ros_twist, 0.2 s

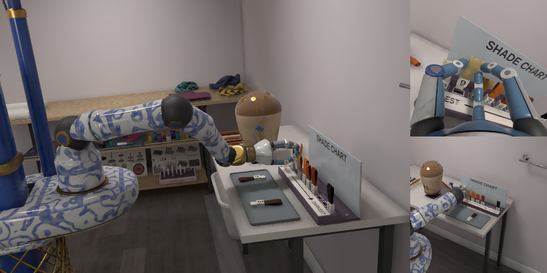R 787 4 119, 100 -8 -3, -8 -100 -3, 21, tips 0 -31 147, 10 7 147, -11 6 147. Camera 229 -1185 578, 19 94 -29, 97 -22 -8

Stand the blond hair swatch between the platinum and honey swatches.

twist: {linear: {x: -0.001, y: -0.006, z: -0.027}, angular: {x: -0.12, y: 0.03, z: -0.04}}
gripper: {position: 0.006}
thumb: {thumb_x: 0.000, thumb_y: 0.000, thumb_z: 0.000}
index: {index_x: 0.000, index_y: 0.000, index_z: 0.000}
middle: {middle_x: 0.000, middle_y: 0.000, middle_z: 0.000}
